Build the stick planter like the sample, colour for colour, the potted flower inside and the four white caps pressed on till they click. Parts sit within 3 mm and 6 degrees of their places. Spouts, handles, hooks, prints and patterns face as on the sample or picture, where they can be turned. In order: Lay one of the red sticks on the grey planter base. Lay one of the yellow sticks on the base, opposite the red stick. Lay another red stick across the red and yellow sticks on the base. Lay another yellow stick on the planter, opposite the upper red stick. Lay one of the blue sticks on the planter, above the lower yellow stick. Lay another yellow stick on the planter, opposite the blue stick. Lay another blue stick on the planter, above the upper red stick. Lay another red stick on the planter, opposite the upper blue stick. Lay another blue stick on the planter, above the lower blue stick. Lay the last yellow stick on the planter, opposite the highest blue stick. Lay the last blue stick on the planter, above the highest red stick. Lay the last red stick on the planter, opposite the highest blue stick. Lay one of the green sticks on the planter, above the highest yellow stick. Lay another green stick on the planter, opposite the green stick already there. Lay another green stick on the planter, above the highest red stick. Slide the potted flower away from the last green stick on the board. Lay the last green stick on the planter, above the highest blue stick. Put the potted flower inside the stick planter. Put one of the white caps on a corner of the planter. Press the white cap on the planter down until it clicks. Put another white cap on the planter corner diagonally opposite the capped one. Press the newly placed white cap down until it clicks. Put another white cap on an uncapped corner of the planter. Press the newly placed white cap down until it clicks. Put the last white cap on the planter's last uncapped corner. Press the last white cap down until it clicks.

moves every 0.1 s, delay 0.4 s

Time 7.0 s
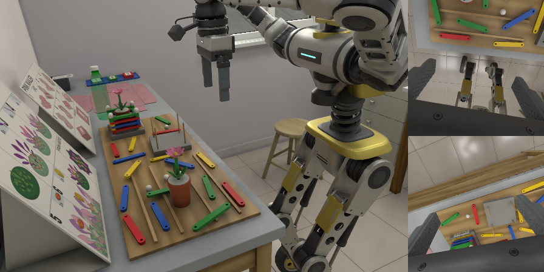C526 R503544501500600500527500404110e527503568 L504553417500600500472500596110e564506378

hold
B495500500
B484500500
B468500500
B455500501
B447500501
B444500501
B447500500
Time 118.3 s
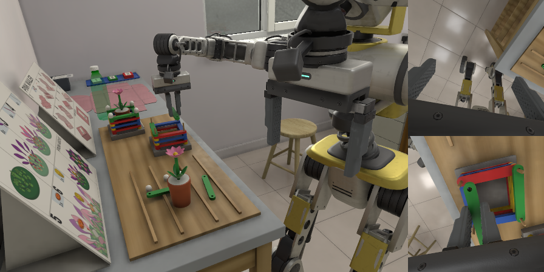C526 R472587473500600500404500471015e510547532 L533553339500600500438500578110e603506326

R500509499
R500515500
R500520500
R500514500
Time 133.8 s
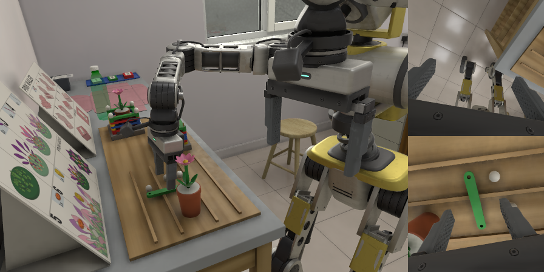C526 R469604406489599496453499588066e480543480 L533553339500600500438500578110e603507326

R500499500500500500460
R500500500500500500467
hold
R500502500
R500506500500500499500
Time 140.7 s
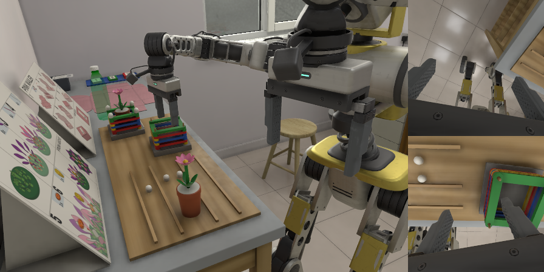C526 R469583452500600500437499578071e497543519 L533553339500600500438500578110e603507326

R516489444500477500500
R516490443499478500500e493486447
R516491444499479500500e498485446
R515492444500481500500e502488445
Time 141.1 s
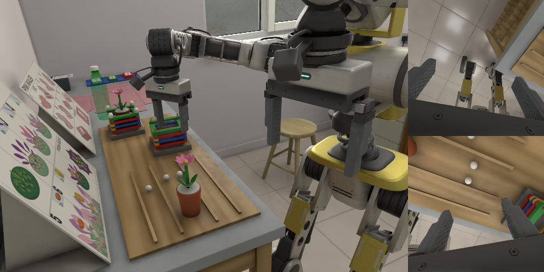C526 R475578427500600500414500552071e486537500 L533553339500600500438500578110e603507326

R514496450500484500500e504495451
R511502461499488500500
R506505477499493500500
R502503491
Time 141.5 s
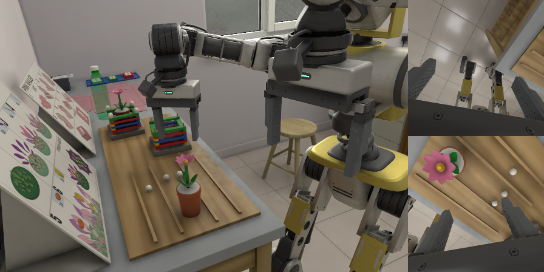C526 R482574402500600500402500521071e482530476 L533553339500600500438500578110e603507326

hold
R500500500
hold
R500508500
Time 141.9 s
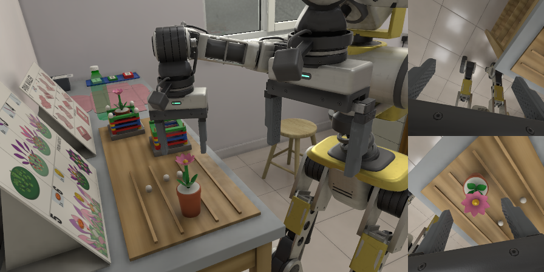C526 R485575388500600500400500506071e483530459 L533553339500600500438500578110e603507326

R500522501
R499534501
R499539500
R500537500
R501531500
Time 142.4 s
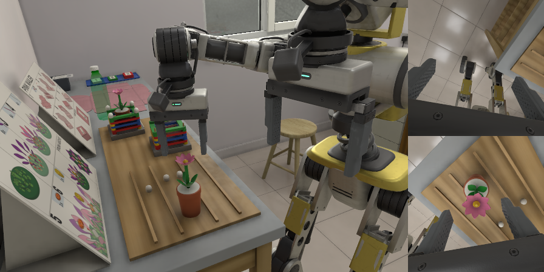C526 R485576387500600500400500506071e483530459 L533553339500600500438500578110e603507326

R500522500
R500514500
R500507500
hold
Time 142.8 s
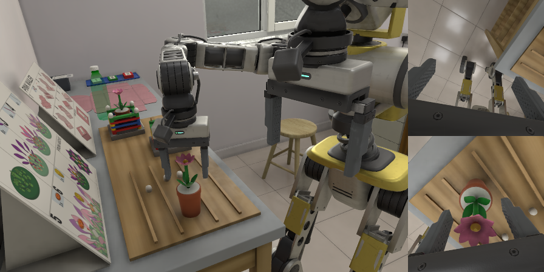C526 R485591388500600500400500506071e482537460 L533553339500600500438500578110e603507326

hold
hold
R500500500500499500482
hold
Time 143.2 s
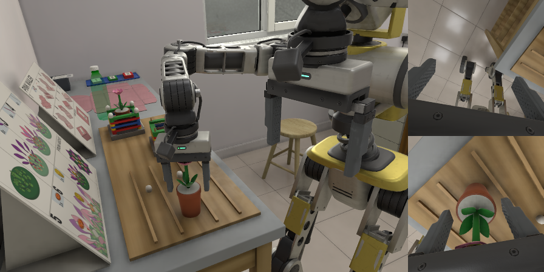C526 R485598388500600500400500506071e481541460 L533553339500600500438500578110e603507326

hold
hold
R500498500
R500494500
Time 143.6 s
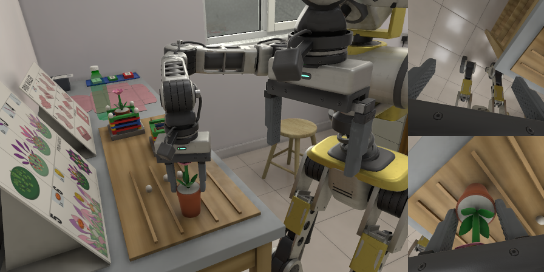C526 R485598388500600500400500505054e481541460 L533553339500600500438500578110e603507326

R498487508
R494480523500501500500
R490478536
R488481543500501500500
R487484546500501500500e501494546
R487486547500502500500
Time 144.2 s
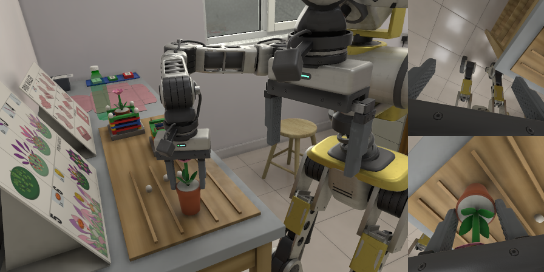C526 R485596389500600500400500505054e481540461 L533553339500600500438500578110e603507326

R487487546
R487487546501501500500
R487486546501501500500
R488486546
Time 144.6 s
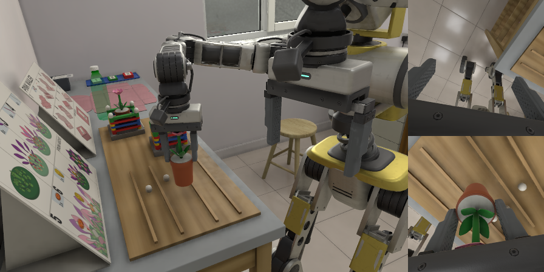C526 R480587406500600500400500507054e481537479 L533553339500600500438500578110e603507326

R488486547500502500500
R487487547
R487487546
R487487546501501500500
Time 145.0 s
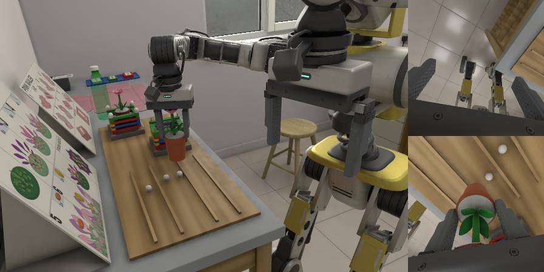C526 R475582427500600500400500509054e485538498 L533553339500600500438500578110e603507326

R487488546501502500500
R487488547
R488493543
R490500535
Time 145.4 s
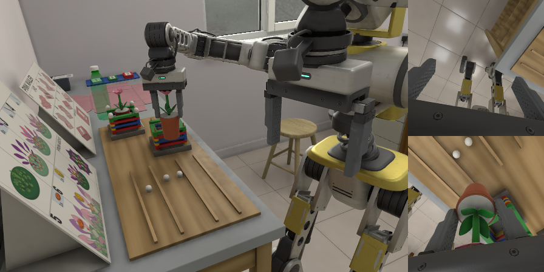C526 R471576447500600499401500511054e493541513 L533553339500600500438500578110e603507326

R494503523
R497502510
R499500502
hold
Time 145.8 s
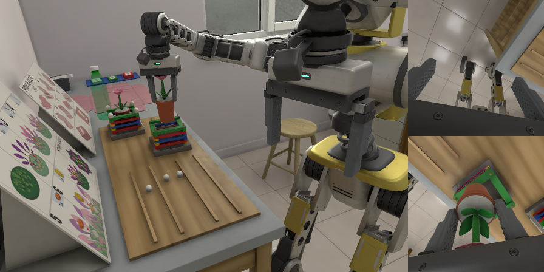C526 R466571467500600500401500513054e501544524 L533553339500600500438500578110e603507326

hold
R500511500
R500524500
R500532500
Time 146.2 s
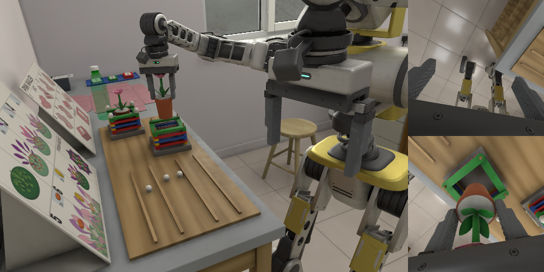C526 R464572473500600500401500513054e504546527 L533553339500600500438500578110e603507326

R500534500
R500530500
R500524500
R501517500
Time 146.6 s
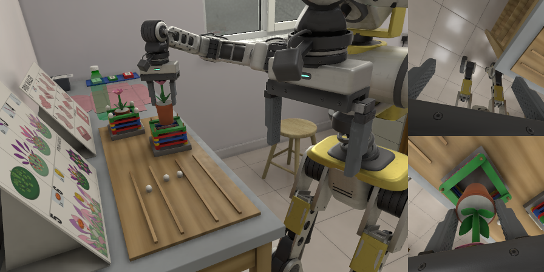C526 R464579473500600500401500513054e505547528 L533553339500600500438500578110e603507326

R500511500
R500506500
hold
R500501500
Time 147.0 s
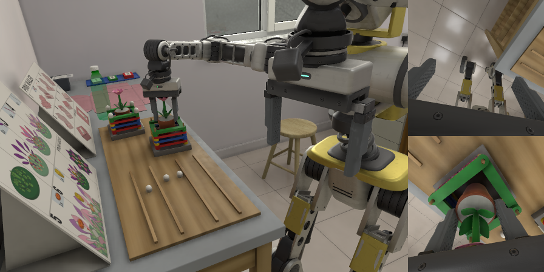C526 R464591473500600500401500513054e507548530 L533553339500600500438500578110e603507326

hold
hold
R500501500500500500512
hold
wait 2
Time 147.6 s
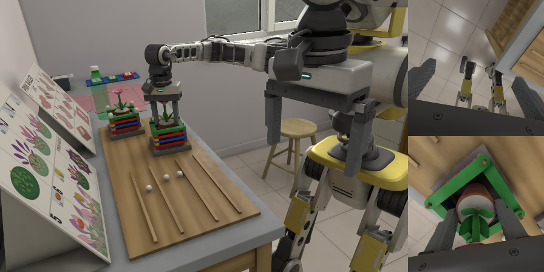C526 R464593473500600500401499513054e508548530 L533553339500600500438500578110e603507326

R500491500
R500474500
R500459501
R499451505
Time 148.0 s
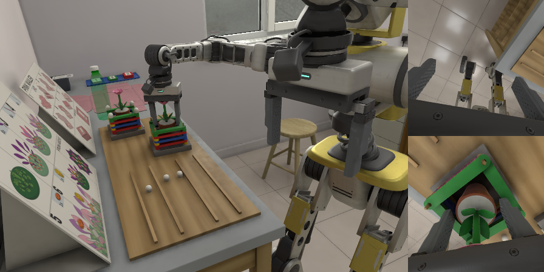C526 R464594473500600500401500513066e508548530 L533553339500600500438500578110e603507326

R496465519
R491496539e514509512 Le501500500
R488522552
R488533554
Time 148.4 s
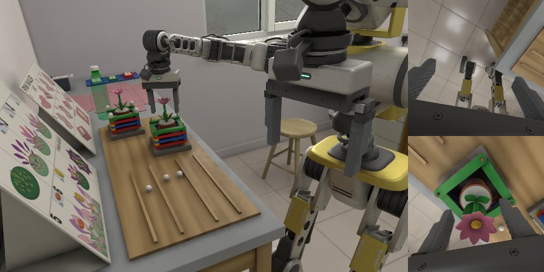C526 R464581474499600500401499513066e507548529 L533553339500600500438500578110e603507326

R490539549
R492545541
R494546529e517506509
R496541516500500500500e510504505
